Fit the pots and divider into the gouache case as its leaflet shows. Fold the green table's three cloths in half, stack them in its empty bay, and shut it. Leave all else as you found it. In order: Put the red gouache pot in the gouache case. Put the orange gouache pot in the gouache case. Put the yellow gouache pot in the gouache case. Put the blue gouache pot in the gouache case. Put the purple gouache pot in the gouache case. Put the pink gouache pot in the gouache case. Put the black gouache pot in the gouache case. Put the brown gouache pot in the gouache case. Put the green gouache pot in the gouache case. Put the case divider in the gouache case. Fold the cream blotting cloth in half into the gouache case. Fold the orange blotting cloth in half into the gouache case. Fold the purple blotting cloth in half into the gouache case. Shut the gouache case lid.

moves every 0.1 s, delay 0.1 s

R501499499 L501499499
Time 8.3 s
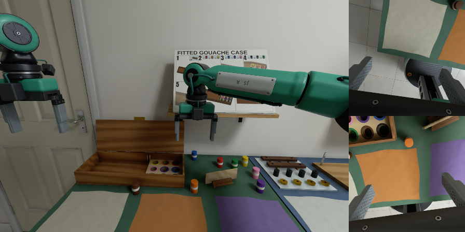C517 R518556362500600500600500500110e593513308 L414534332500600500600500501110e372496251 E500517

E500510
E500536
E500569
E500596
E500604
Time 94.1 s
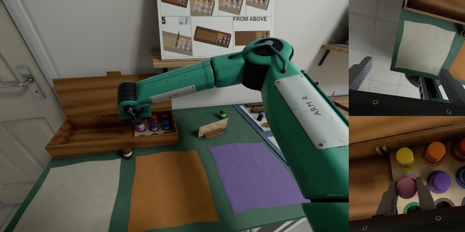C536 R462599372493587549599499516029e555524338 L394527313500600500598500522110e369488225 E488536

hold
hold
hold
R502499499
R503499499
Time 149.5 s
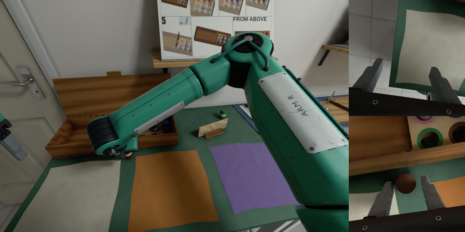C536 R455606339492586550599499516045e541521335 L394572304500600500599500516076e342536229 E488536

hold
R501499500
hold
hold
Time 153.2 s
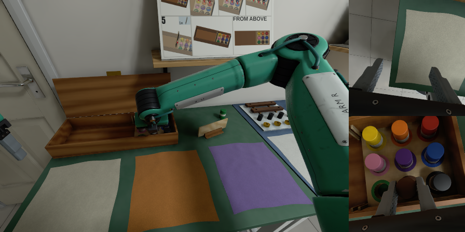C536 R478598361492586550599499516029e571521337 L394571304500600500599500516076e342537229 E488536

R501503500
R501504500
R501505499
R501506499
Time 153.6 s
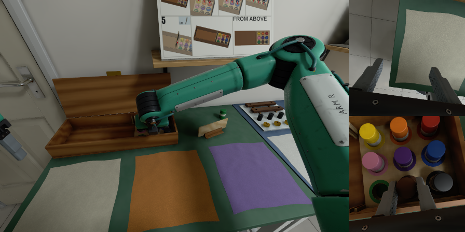C536 R479601362492586550599499516029e571523337 L394571304500600500599500516076e342537229 E488536

R501507499
R501508499
R501507499
R501505500
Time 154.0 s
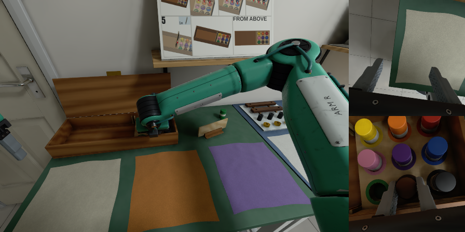C536 R479604361492586550599499516029e570524338 L394571304500600500599500516076e342537229 E488536

R501503500
hold
hold
R501500500499500500510
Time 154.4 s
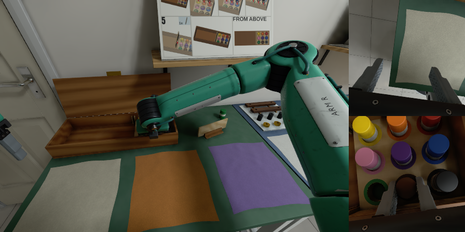C536 R479605362492586550599499516029e570525338 L394571304500600500599500516076e342537229 E488536

R501500500500500501506
R501499500500500501500
hold
R501498499
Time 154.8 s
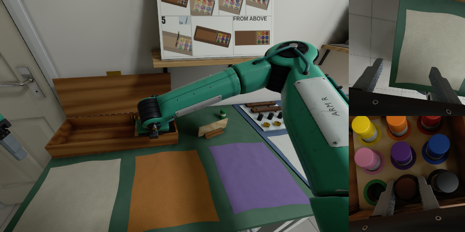C536 R479606362492587549599500516035e570525338 L394571304500600500599500516076e342537229 E488536

hold
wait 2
R501489497
R503478496e503487495
R509467498e511481491
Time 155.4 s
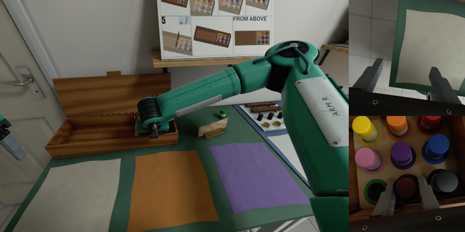C536 R479604361492587549599500516035e570525338 L394571304500600500599500516076e342537229 E488536

R517463502
R528468509
R538477515500500500510
R544488517
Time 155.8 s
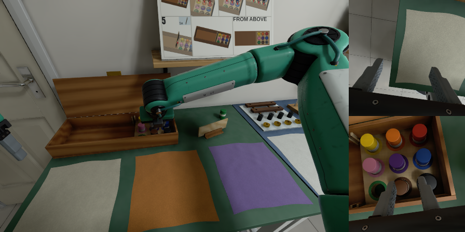C536 R483592362492586550599500516035e579518334 L394572304500600500599500516076e342537229 E488536

R546494516
R547499514e542507487
R548500514e541508485
R548500514e540510484
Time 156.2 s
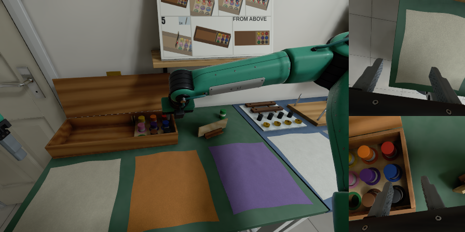C536 R501588369492586549599500516045e598520329 L394571304500600500599500516076e342537229 E488536

R548501514e539512483
R548501514
R547501514
R547500514
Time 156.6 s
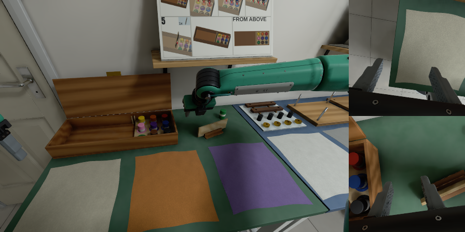C536 R520589375492587549599500516045e615525321 L394572304500600500599500516076e342537229 E488536

R547500514
R547500514e528513479
R547501514e525512479
R546503516e522513481
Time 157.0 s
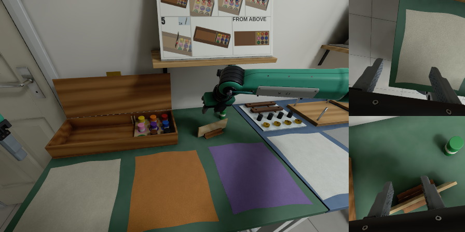C536 R540589381491587549599500516045e629531312 L394572304500600500599500516076e341537229 E488536

R544508518
R539514521
R533520525
R520526529
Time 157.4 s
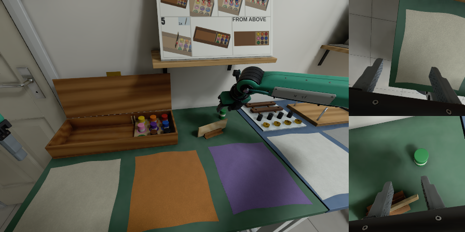C536 R560593390491587549599501517045e637537305 L394572304500600500599500516076e341537229 E488536

R508529530
R500526526
R497518519e486500516
R497508510
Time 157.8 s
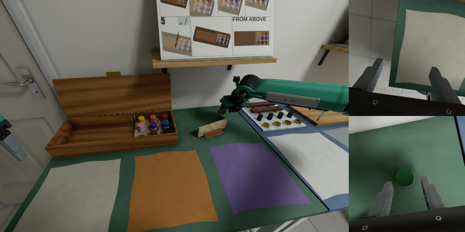C536 R565604402492587549599500516045e635541309 L394572304500600500599500516076e341537229 E488536

R498501503
hold
hold
hold
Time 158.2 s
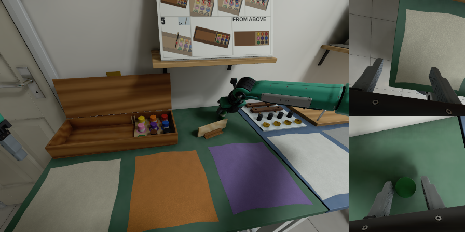C536 R564607405492587549599500516045e633541312 L394572304500600500599500516076e341537229 E488536

hold
hold
R499499499
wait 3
R500499499500500500460
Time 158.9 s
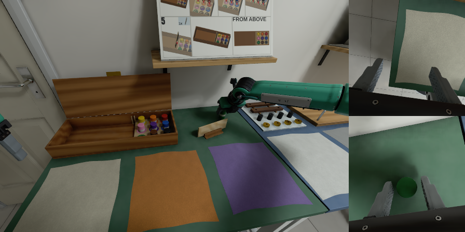C536 R564607405492587549599500516045e632541312 L394572304500600500599500516076e341537229 E488536

R500499499500500500460
R500499499500500500462
hold
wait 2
R501491494
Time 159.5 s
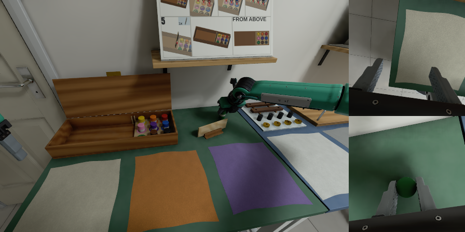C536 R564607404492587549599500516029e632541312 L394572304500600500599500516076e341537229 E488536

R502482489
R502471481
R500466475
R493464472
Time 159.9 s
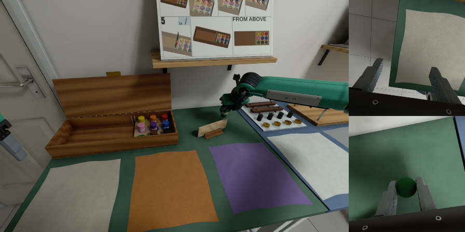C536 R565599399492586550599500516029e635540308 L394572304500600500599500516076e341537229 E488536

R484468473
R472477476e492485504
R464486480e484483512
R459493483e478484518
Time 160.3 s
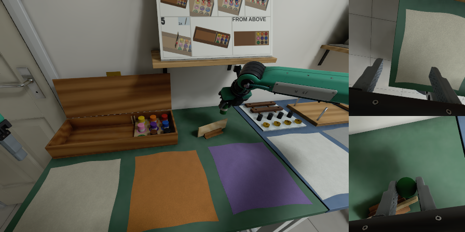C536 R556587389492586550599500516029e636536305 L394572304500600500599500516076e341537229 E488536

R457497485e475486521
R456499486500500500500e473486522
R456499486e471486522
R456499486e469487521
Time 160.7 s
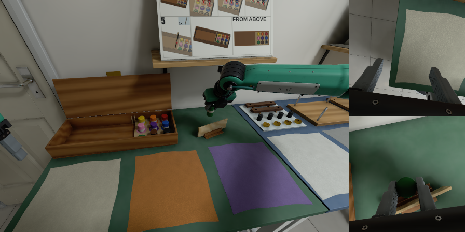C536 R541586384492587549599500516029e627529313 L394572304500600500599500516076e341537229 E488536

R456499486e467488521
R457499486e466489520
R457498486e465489519
R457498486e463489518
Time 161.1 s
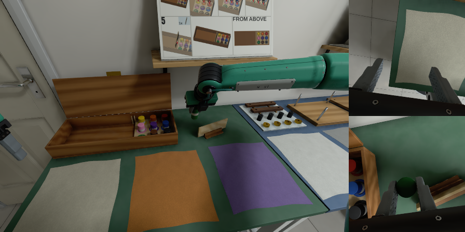C536 R520586377493587549599500516029e614523321 L394571304500600500599500516076e342537229 E488536

R457499486e461490517
R457499486e461491515
R457499486
R457499486
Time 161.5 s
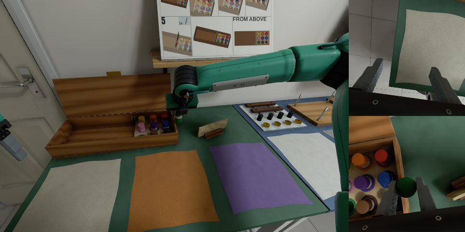C536 R504586373493587549599499516029e598519328 L394572304500600500599500516076e342537229 E488536

R457499485
R457499485
R457499486e457495507
R458501486e456496505
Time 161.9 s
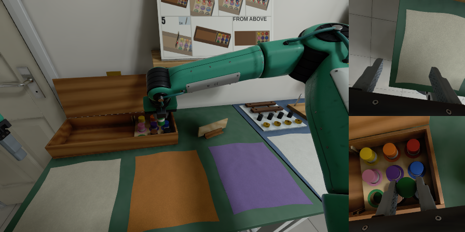C536 R486586367493587549599499516029e580516333 L394571304500600500599500516076e342537229 E488536

R460504486e458500505
R465516486e461507506
R472526488
R484528492
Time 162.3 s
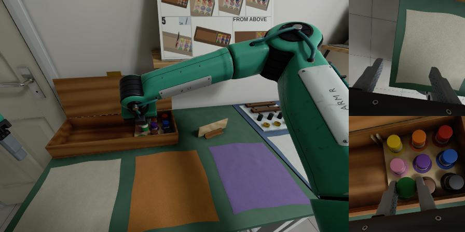C536 R468591361493587549599499516029e563516335 L394572304500600500599500516076e342537229 E488536

R494522496
R500512498
hold
hold
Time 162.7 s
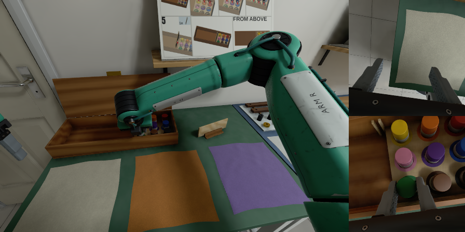C536 R465599359492587549599500516029e557521337 L394571304500600500599500516076e342537229 E488536

hold
hold
hold
R502498500
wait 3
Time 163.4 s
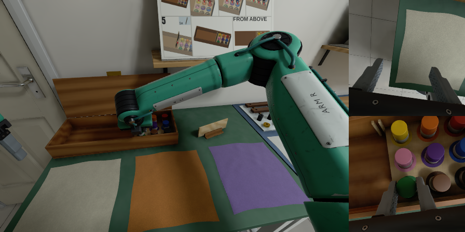C536 R465598359492587549599500516029e557521337 L394571304500600500599500516076e342537229 E488536

R502501499
R502503499
R502503499
R501503499
R501503499
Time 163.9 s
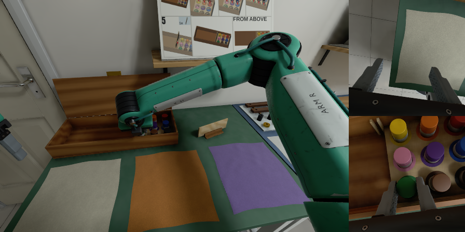C536 R465600359492587549599500516029e557521337 L394571304500600500599500516076e342537229 E488536

R501505499
R501506499
R501508499
R501508499
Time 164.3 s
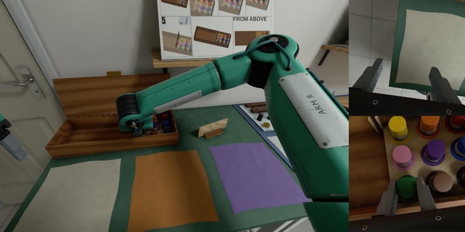C536 R465602359492587550599500516029e557522337 L394571304500600500599500516076e342537229 E488536

R501507499
R501504499
R501503499
hold
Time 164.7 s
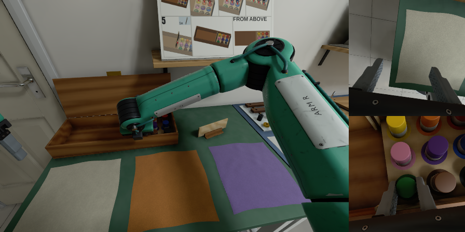C536 R465605359492587550599500516029e556524338 L394571304500600500599500516076e342537229 E488536

hold
R501502499500500500510
R501501499500500500506
hold
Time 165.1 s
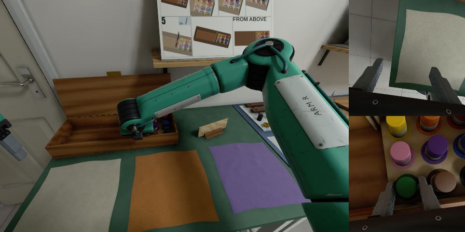C536 R465605359492586550599500516037e556524338 L394572304500600500599500516076e342537229 E488536

hold
hold
hold
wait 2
R501490498
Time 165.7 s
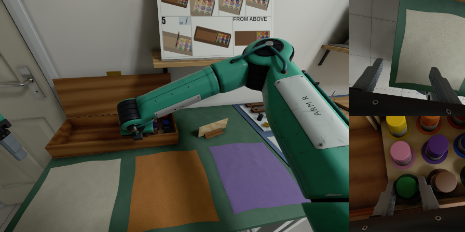C536 R465605359492586550599500516035e556524338 L394571304500600500599500516076e342537229 E488536

R502481496
R508471494500502500500
R516468493499505500500
R527472493498509500500e520482492
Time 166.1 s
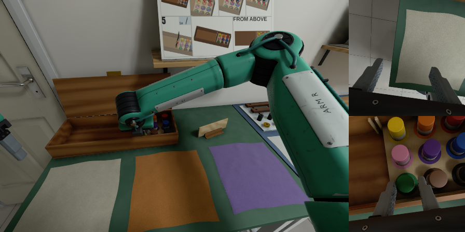C536 R467597358493586550599500514035e558520337 L394572304500600500599500516076e342537229 E488536

R537482493498513500508
R542487494498515500500
R543490496498516500500
R539494500498516500500
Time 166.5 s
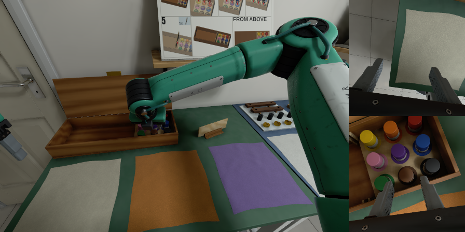C536 R479590355501588548600500499043e568514334 L394572304500600500599500516076e342537229 E488536

R535498503499517500500
R533501506499517500500e515499497
R533502507499517500500e515499496
R533502507500517500500
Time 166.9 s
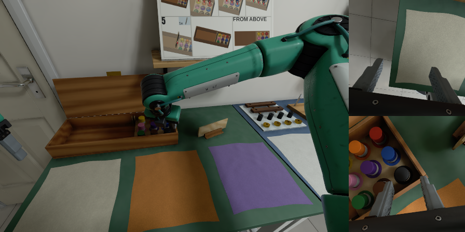C536 R494589357511589545597500475043e577513332 L394572304500600500599500516076e342537229 E488536

R533502506500517500500
R532501506499517501500
R532502506499517501500
R532502507500517500500
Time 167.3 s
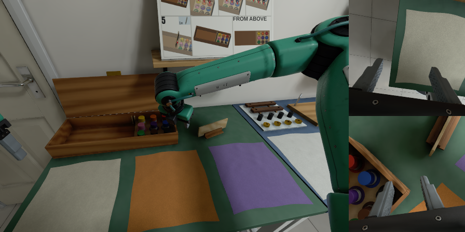C536 R507590360521589540588500452043e585513330 L394571304500600500599500516076e342537229 E488536

R532502506500517500500
R532502506499517500500e515502496
R533502507499517500500e516502496
R532503508500516501500e516504496
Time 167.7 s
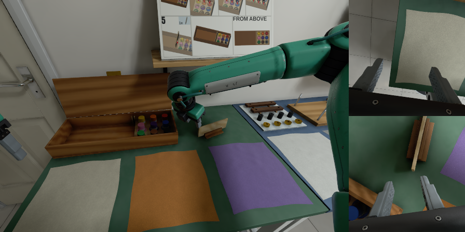C536 R522591363531590532571500430043e592515329 L394571304500600500599500516076e342537229 E488536

R533505509499516501500
R534508514499516501500
R535511518499515501500
R532518517500513500500
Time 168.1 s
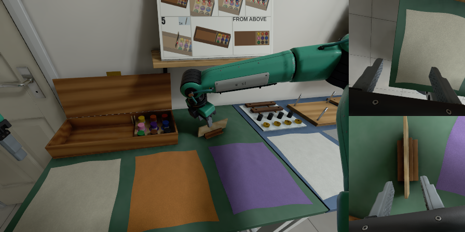C536 R536594368536590523553500415043e599518327 L394572304500600500599500516076e342537229 E488536

R528522515500510500500
R519523510
R512519505
R506511501
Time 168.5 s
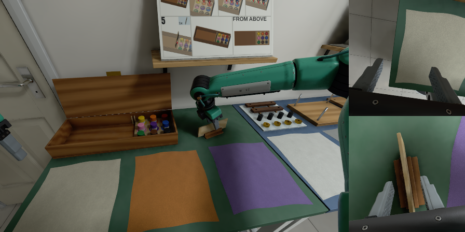C536 R545602374538591518543500410043e605524327 L394572304500600500599500516076e342537229 E488536

hold
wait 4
R499499499
hold
R500500499
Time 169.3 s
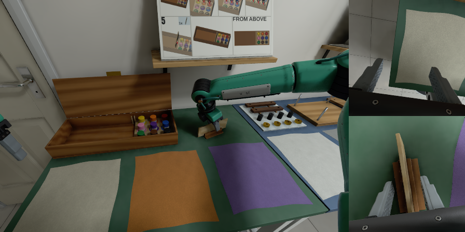C536 R546605374538591518543500410043e605525327 L394572304500600500599500516076e342537229 E488536

hold
hold
R501499499500500500460
R501499499500500500460
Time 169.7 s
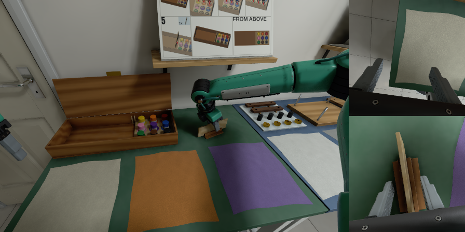C536 R546605374538591518543500410043e605526327 L394572304500600500599500516076e342537229 E488536

R501499499500500500466
hold
hold
hold
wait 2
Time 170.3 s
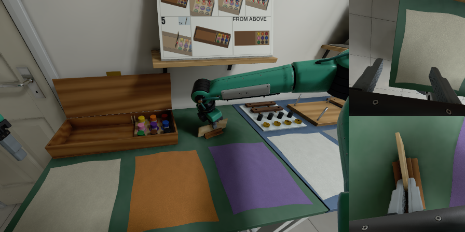C536 R546605374539590518543500410005e605525327 L394572304500600500599500516076e342537229 E488536

R500491499e499494498
R500481497e500491496
R499474488501497500500e505486491
R499473478500494500500
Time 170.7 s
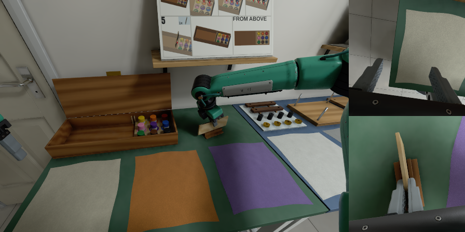C536 R546600373538591518543500410005e606523326 L394571304500600500599500516076e342537229 E488536

R497474473500491500500
R494479475500489500500
R489487484500486500500
R484493493499484500500
